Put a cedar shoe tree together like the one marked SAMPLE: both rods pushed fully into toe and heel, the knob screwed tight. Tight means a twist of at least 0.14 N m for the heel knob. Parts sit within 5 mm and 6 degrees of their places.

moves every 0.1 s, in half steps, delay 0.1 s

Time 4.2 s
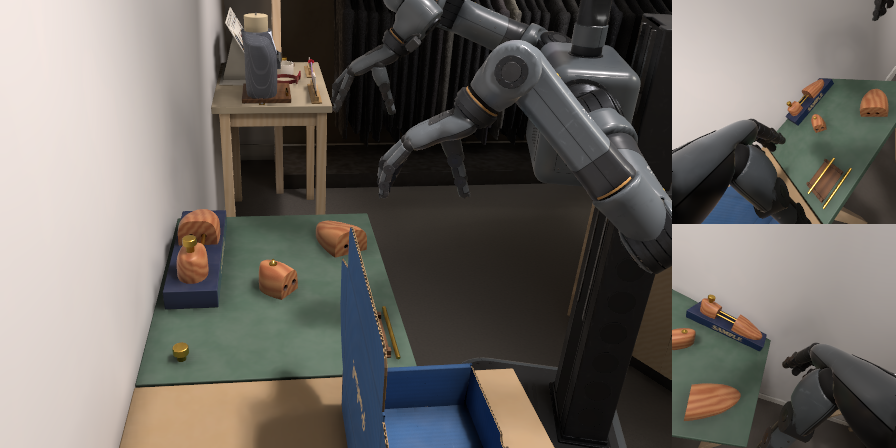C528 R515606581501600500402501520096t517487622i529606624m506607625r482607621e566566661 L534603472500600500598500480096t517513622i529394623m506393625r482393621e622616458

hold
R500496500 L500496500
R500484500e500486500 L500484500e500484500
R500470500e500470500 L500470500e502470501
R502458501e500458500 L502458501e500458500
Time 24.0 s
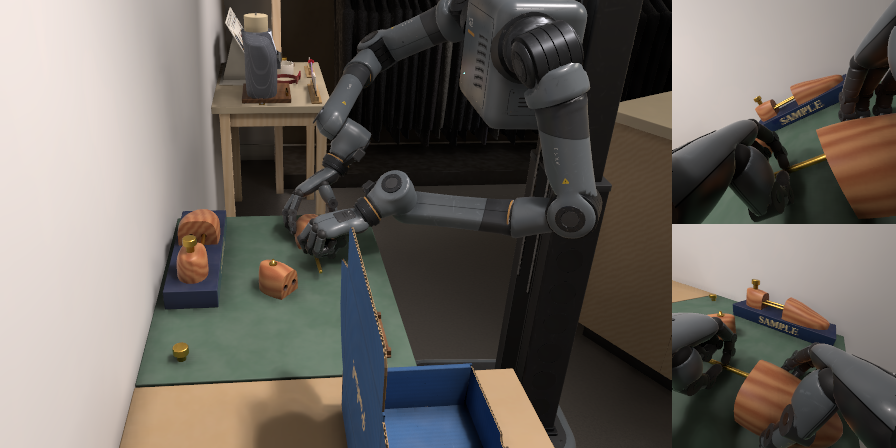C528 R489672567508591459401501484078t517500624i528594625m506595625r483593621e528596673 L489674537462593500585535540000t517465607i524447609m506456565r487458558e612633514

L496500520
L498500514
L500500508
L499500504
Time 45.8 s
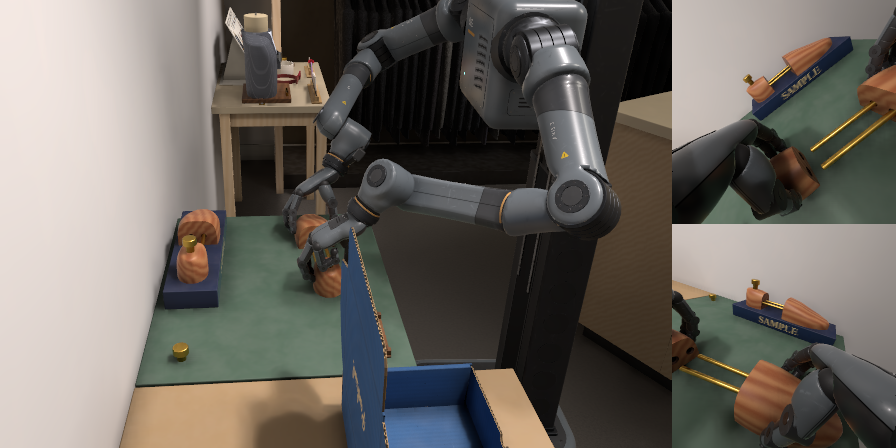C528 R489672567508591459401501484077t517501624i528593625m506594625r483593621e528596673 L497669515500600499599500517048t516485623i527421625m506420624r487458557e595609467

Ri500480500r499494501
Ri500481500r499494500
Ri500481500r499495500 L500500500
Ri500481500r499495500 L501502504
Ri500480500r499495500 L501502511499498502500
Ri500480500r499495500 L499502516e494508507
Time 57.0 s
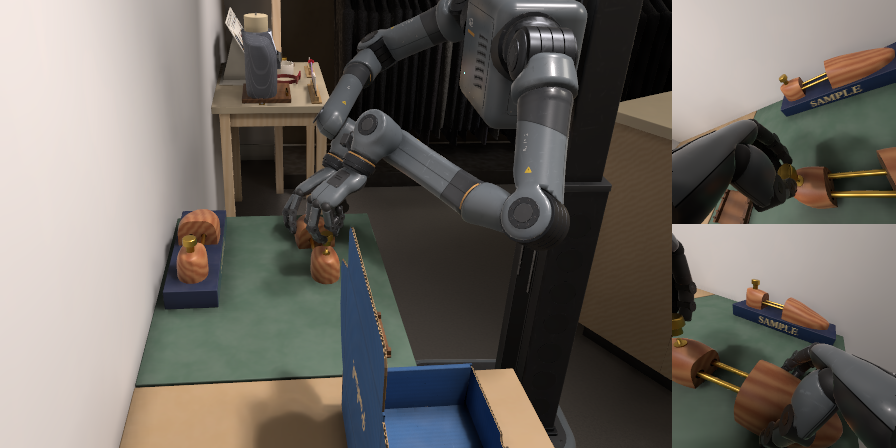C528 R489672567508591459401501484077t517501624i528593625m506594625r483592621e528596673 L496653525500600500580500561017t517470623i525437624m506437624r486457556e582621479

Ri500480500r498495501 L500514500
Ri500480500r498495501 L500512500
Ri500480500r498495500 L500508500
Ri500481500r498496500 L501506498500528500500
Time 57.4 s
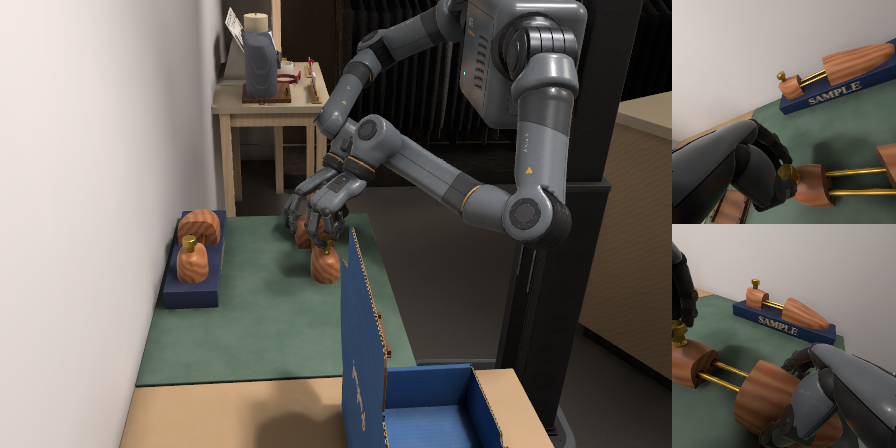C528 R489672567508591459401501484077t517501624i528593625m506594625r483592621e528596673 L496656525500600500580500561017t517470623i525437624m506437624r486457556e583621480

Ri500481500r498496500 L501502498500572500500
Ri500480500r498495500 L501502498501598498500e528408412
Ri500480500r498495500 L500500500502606499500
Ri500480500r498495500 L500500500502608501500
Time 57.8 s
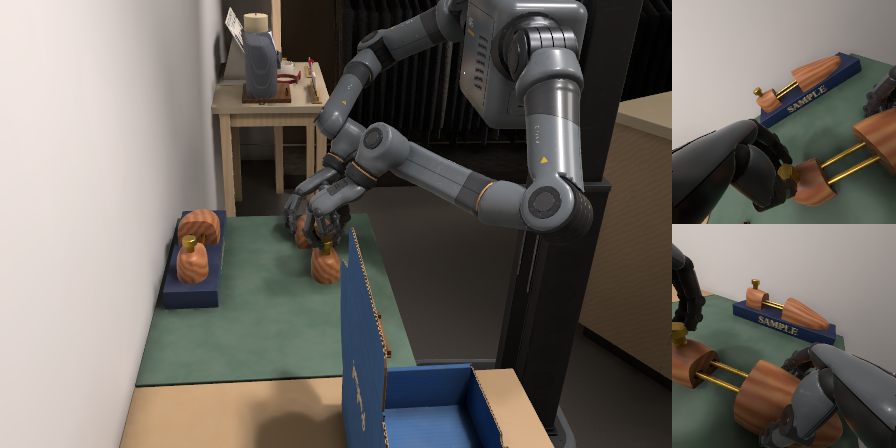C528 R489672567508591459401501484077t517501624i528593625m506594625r483592621e528596673 L496657525500600499598500521017t517470623i525437624m506438624r486457556e587610468

Ri500480500r498495500 L502502501502608501500e472372440
Ri500480500r498495501 L500502500502600499500
Ri500480500r498495501 L498500499502586499500
Ri500481500r498495500 L498500499502578499500t503478492i499508497
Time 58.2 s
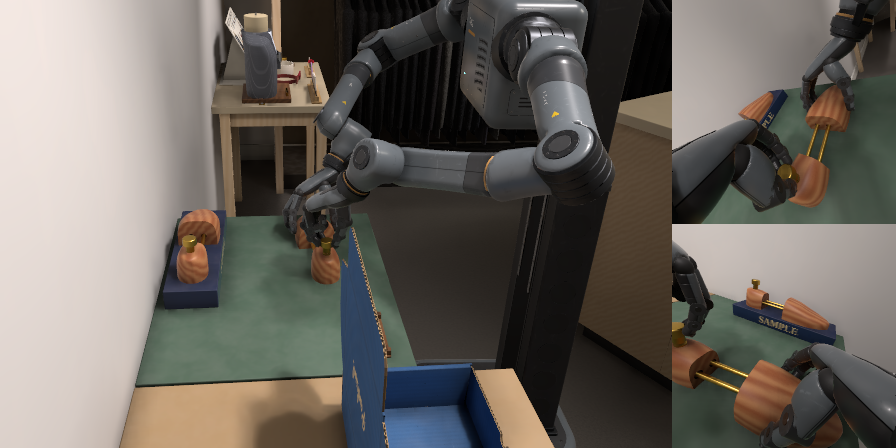C528 R489672567508591459401501484077t517501624i528593625m506594625r483592621e528596673 L497657525500600499584499445017t517471623i525437624m506438624r486457556e582585455

Ri500481500r498496500 L499502498501574498500
Ri500480500r498496500 L499502498500574500500
Ri500480500r498495500 L498500499502574499500t503477491i499510497
Rt502535497i500480500r498495500 L500500500501586498500t502476491i499511497m500512495
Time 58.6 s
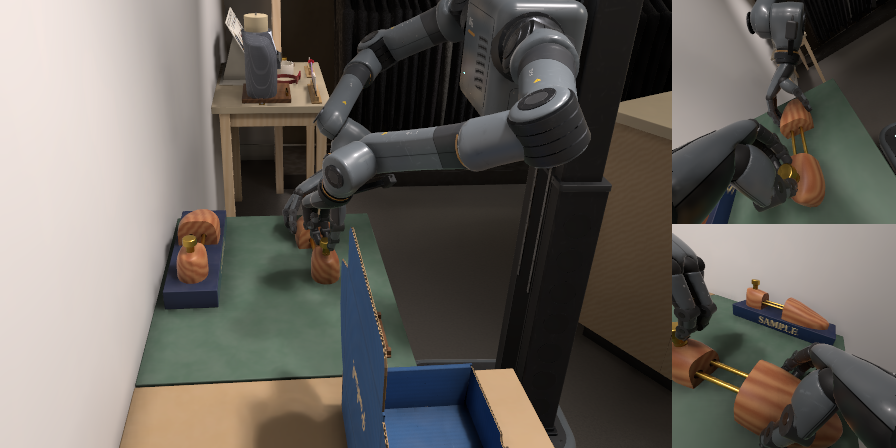C528 R489672567508591459401501484077t517501624i528593625m506594625r483592621e528596673 L496657524499600499541499409016t518470623i525436624m506438623r486457556e570573454

Ri500480500r498495500 L499500502501602498500
Ri500480500r498495500 L499500502501608498500
Ri500480500r498495501 L499500502501608498500
Ri500481500r498495501 L501500504501608498500
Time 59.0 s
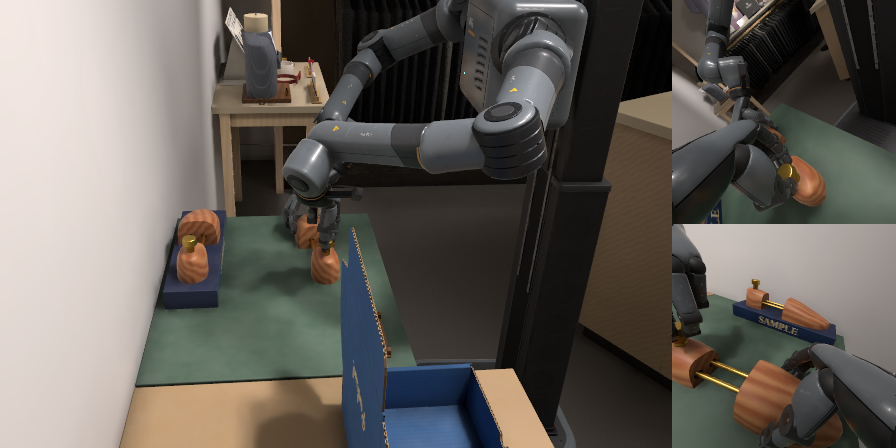C528 R489672567508591459401501484077t517500624i528593625m506594625r483592621e528596673 L496657524499600500472500404016t518470623i525436624m506438624r486457556e558581460

Ri500481500r498495500 L501500504499610498500t502477492m500511495
Ri500481500r498496500 L499500502498610499500
Ri500481500r498496500 L499500504498606499500t501478492i499510497
Ri500481500r498495500 L499500504498606499500e443490544
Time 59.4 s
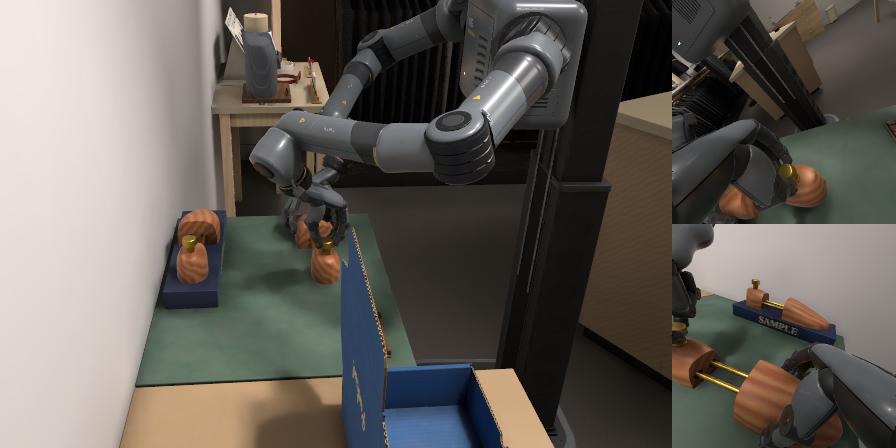C528 R489672567508591459401501484077t517500624i528593625m506594625r483592621e528596673 L496657524499600501411500454016t518470623i525436624m506438624r486457556e543587470

Ri500481500r498495500 L499500504498602499500t501479492e441458537
Ri500481500r498495500 L499500502498568499500m500510496
Ri500481500r498495500 L501500502498528499500e485482508
Ri500480500r498495501 L502500501
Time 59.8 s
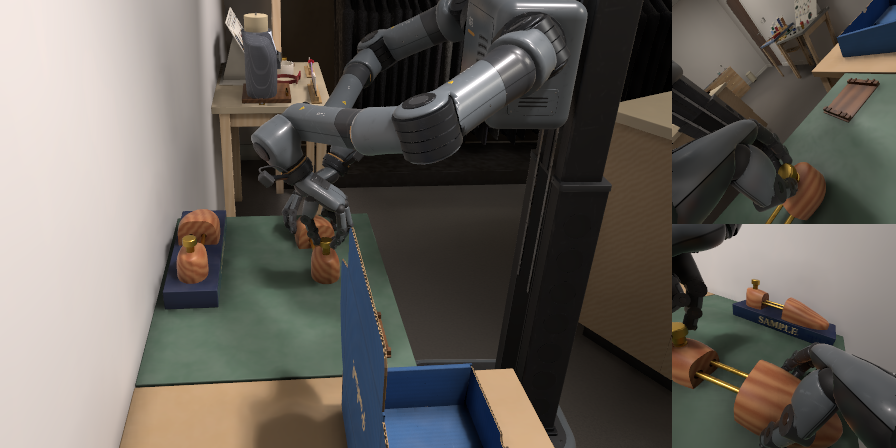C528 R489672567508591459401501484077t517501624i528593625m506594625r483592621e528596673 L496657524500600500402500519016t518470623i525436624m506438624r486457556e533582477

Ri501480500r498495501 L500500500500502500500
Ri501481500r498495500
Ri501481500r498496500
Ri501481500r498496500 Lt500483494i499508497m500509496
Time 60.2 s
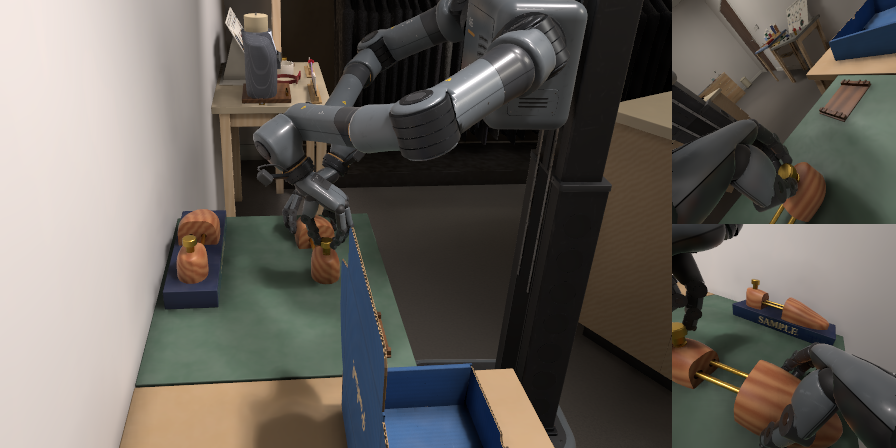C528 R489672567508591459401501484077t517501624i528593625m506594625r483592621e528596673 L496657524500600500402500522016t518470622i525436624m506438624r486457556e533581478

Ri501480500r498495500 Lt500493498i500503499m500503499
Ri501480500r498495500 Lt500501500i500499500m500499500
Ri501480500r498495500 L500500500500490500500t500501500i500499500m500499500
Ri501481500r498495501 L500500500500476500500t500501500i500498500m500498500
Ri501481500r498495501 L500500500500446500500t500502500i500498500m500498500
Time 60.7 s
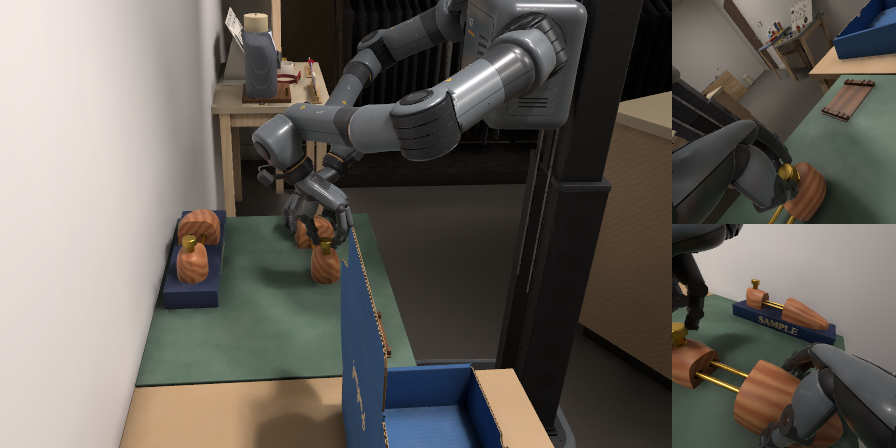C528 R489672567508591459401501484077t517501624i528593625m506594625r483592621e528596673 L496657525500600500401500516021t518472623i525434624m506436624r486457556e533581477

Ri501480500r498495500 L502500501500414500500t500503500i500496500m500496500
Ri501480500r498496500 L502500499500398500500m500497500e544492459
Ri501481500r498496500 L501500496500396500500i500499500
Ri501481500r498495500 L501498498502396501500t500501500m500498500r500501504
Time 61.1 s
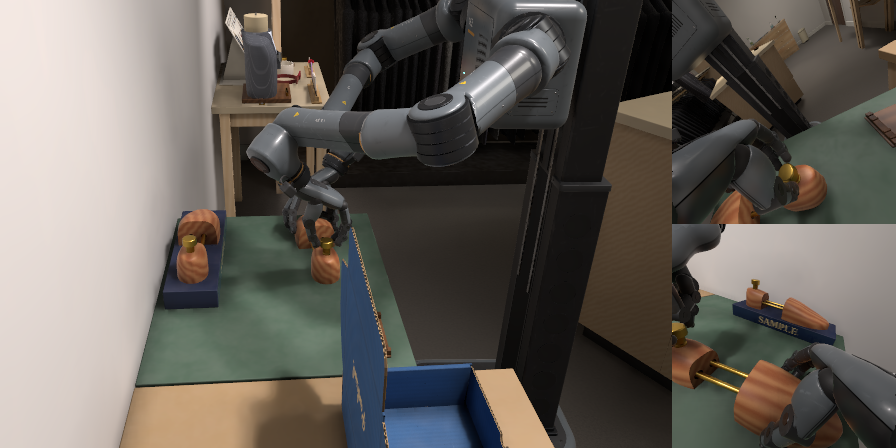C528 R489672567508591459401501484077t517501624i528593625m506594625r483592621e528596673 L496657525500600499411500454027t518475623i526431624m506432624r486457556e539581472

Ri501481500r498495500 L502500501502396501500i500500501r500503506e565474450
Ri501480500r498495500 L502500501500396500500t499501501r500502508
Ri501480500r498495501 L502500501500396500500t499501501i500499500m500499500
Ri501480500r498495501 L500498500501398502500r500500504
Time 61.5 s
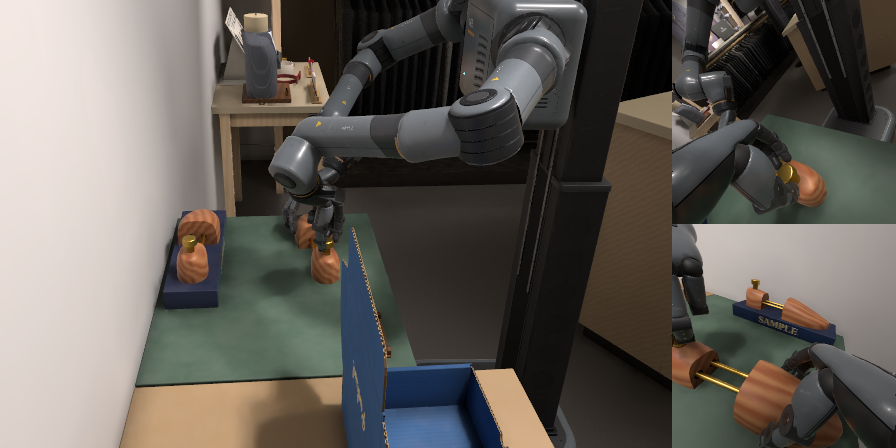C528 R489672567508591459401501484077t517501624i528593625m506594625r483592621e528596673 L496657525501600499469499405029t517476623i526430625m506431624r487460563e552576462

Ri501481500r498495500 L501500498499400502500
Ri501481500r498496500 L502500499499410502500
Ri501480500r498496500 L501500502501426502500r500500501
Ri501480500r498495500 L503500505501434502500e545510490
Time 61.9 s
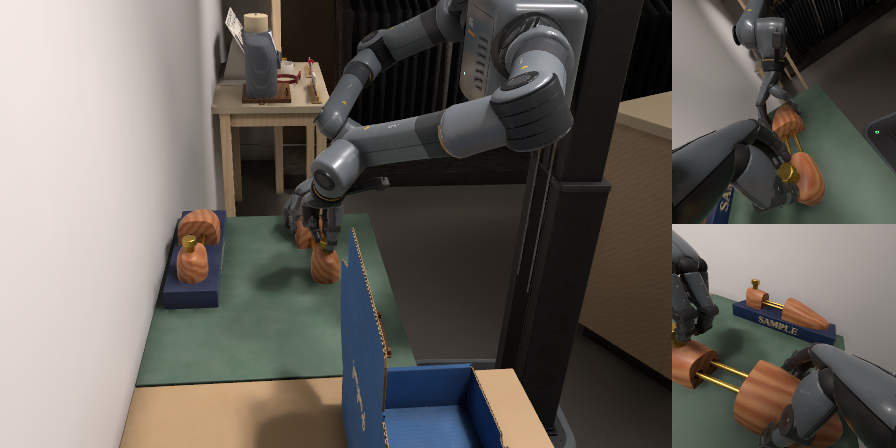C528 R489672567508591459401501484077t517501624i528593625m506594625r483592621e528596673 L496657524501600498538498407030t517476624i526430624m506430624r487460566e565568455

Ri501480500r498495500 L503500505501432502500e557544492
Ri501481500r498495500 L503500503501430502500e563570498
Ri501480500r498495501 L501500502501428502500
Ri501480500r498495501 L499500502499416502500
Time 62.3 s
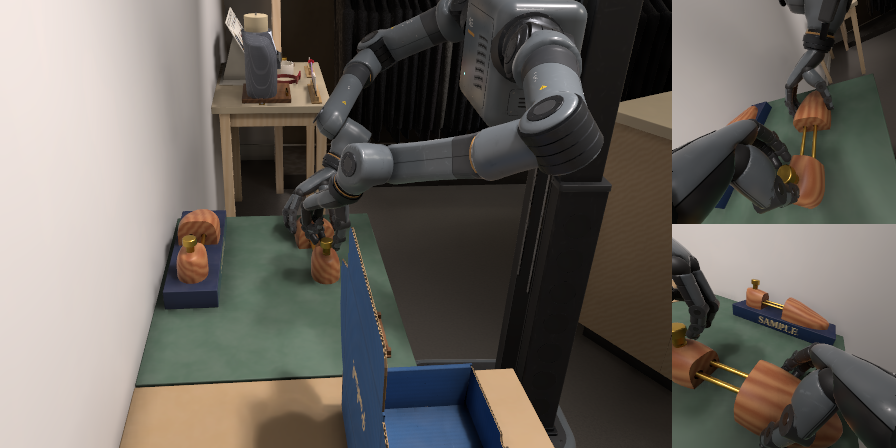C528 R489672567508591459401501484077t517501624i528593625m506594625r483592621e528596673 L497657525502600500578499438030t517476624i526430624m506430624r487460567e576575454

Ri501480500r498495500 L498500501498404501500
Ri501480500r498496500 L498498499497398503500
Ri501480500r498496500 L500498500497394503500
Ri501480500r498495500 L499498502498396501500e482612576
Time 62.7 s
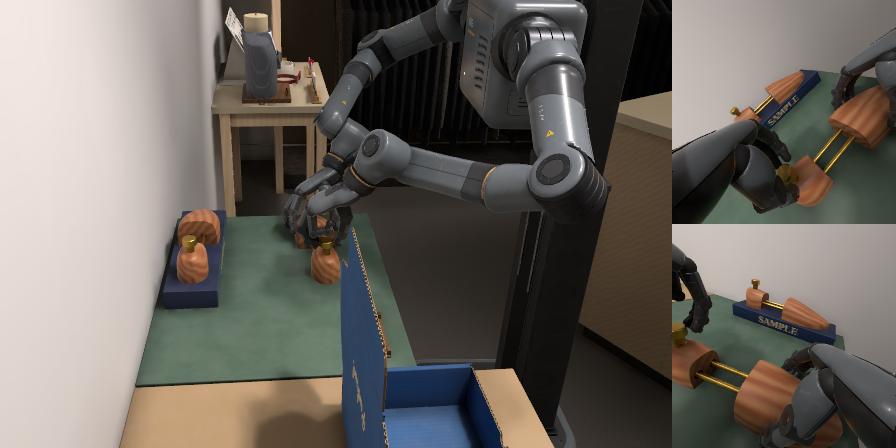C528 R489672567508591459401501484076t517501624i528593625m506594625r483592621e528596673 L496657525501600500600499504030t517476624i526430624m506430624r487460567e584597460

Ri501480500r498495500 L499500502498398501500
Ri501480500r498495500 L499500502498430501500
Ri501481500r498495500 L501498502498472499500
Ri501480500r498495501
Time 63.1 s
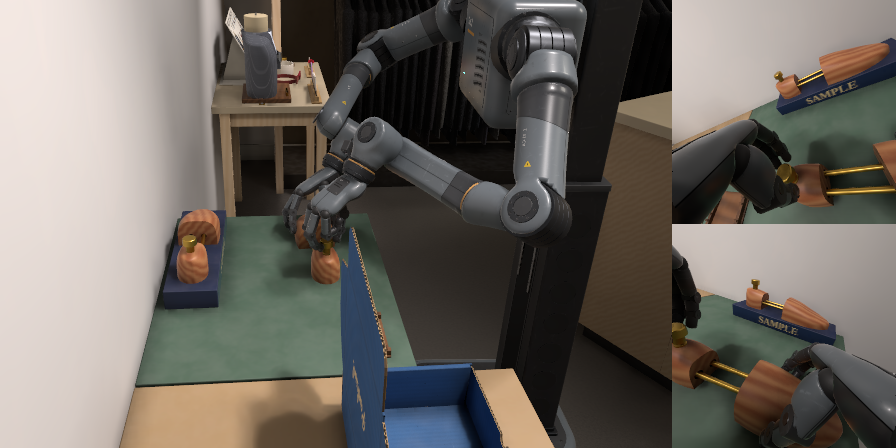C528 R489672567508591458401501484077t517501624i528593625m506594625r483592621e528596673 L496657525500600501580500560030t517476624i526430624m506430624r487460567e580617475

Ri501480500r498495501 L500500500
Ri501480500r498495500 Lt500498500i500501500m500501500
Ri501480500r497496500 L500500500t500494500i500504500m500504500
Ri501480500r498496500 L501500498500502500500
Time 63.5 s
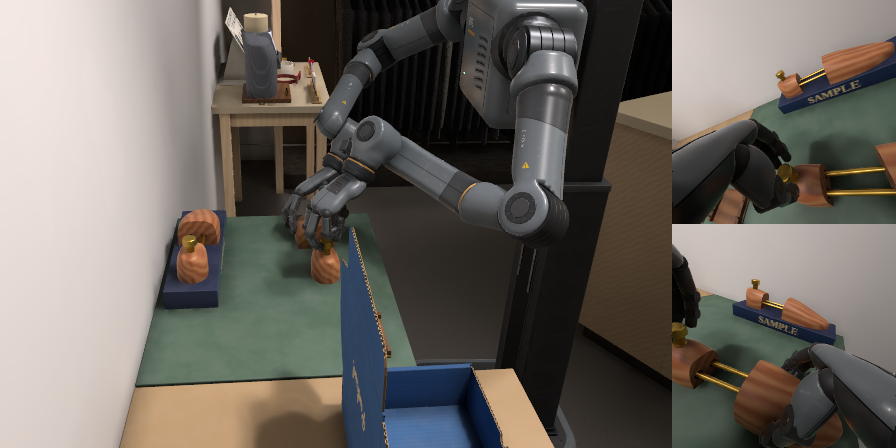C528 R489672567508591459401501484077t517501624i528593625m506594625r483592621e528596673 L496657525500600500579500561028t517475624i526430624m506430624r487460567e580618476

Ri501480500r498495500 Lt500495500i500504500m500504500
Ri501480500r498495500 L501500498500500500500t500497500i500504500m500504500
Ri501480500r498495500 Lt500497499i500501500m500501500
Ri501480500r498495501 L500500500500502500500t501484495i500506498m500506498r500500498
Ri501480500r498495501 L500502500500536500500t503473490i499511496m500511495r500500497
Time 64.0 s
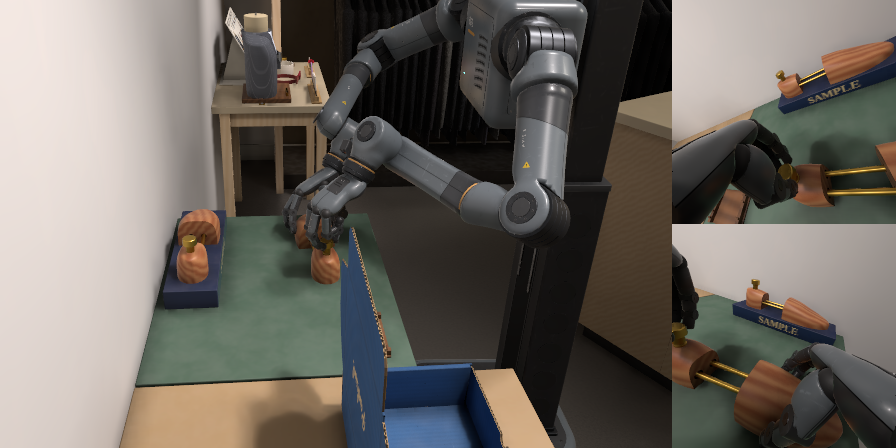C528 R489672567508591459401501484077t517501624i528593625m506594625r483592621e528596673 L496656525500600500580500560020t517471624i525435625m506435625r487460567e580618476

Ri501480500r498495500 L500502500500578500500t503472489i499513496m500512495r500500497e525426430
Ri501480500r497496500 L502502501500602500500i499514495m500513494r500500497
Ri501480500r497496500 L502502501502606501500i499514496r500500497
Ri501480500r498495500 L500500500502606499500i499513496m500513495r500500497e496376436
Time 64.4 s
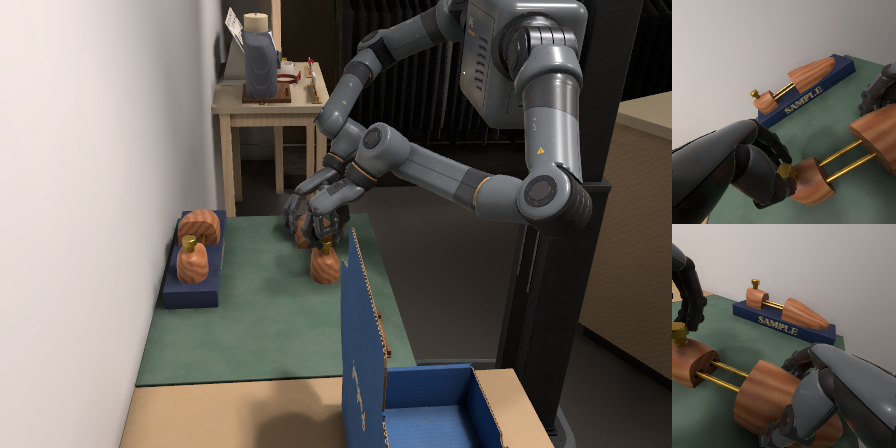C528 R489672567508591459401501484077t517501624i528593625m506594625r483592621e528596673 L496657525500600499599500516016t517468623i525436624m506435624r487460563e584605464

Ri501480500r498495500 L502502501502608499500t503475490r500500497
Ri501480500r498495500 L499502502502596499500t503476491i499512497m500512496r500500497
Ri501480500r498495501 L500500500502582499500t503477492i499511497m500511496
Ri501480500r498495501 L498502499502572501500t503477492i499510497r500499498
